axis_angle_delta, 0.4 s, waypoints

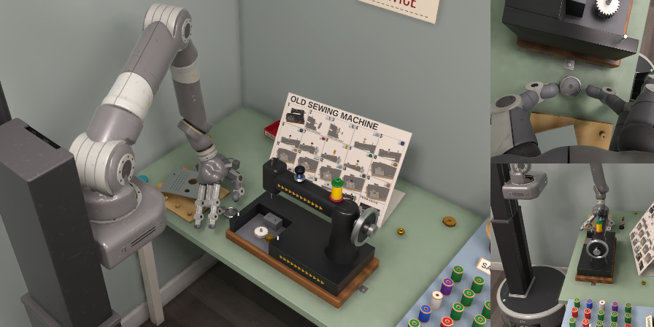R 510 65 37, 2 -45 -89, -99 -15 5, 46, tips 0 -36 158, 30 124 157, 0 34 161, -30 125 157. Base. Camera -494 -939 1321, 57 54 -62, 67 -74 -2

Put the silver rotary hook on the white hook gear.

position: 0.0 0.1 -2.7; gripper: 4.6; thumb: 0.0 0.1 0.0; middle: 0.0 -0.1 -0.1; ring: 0.0 -0.1 0.0
base: 0.0 0.0 0.0
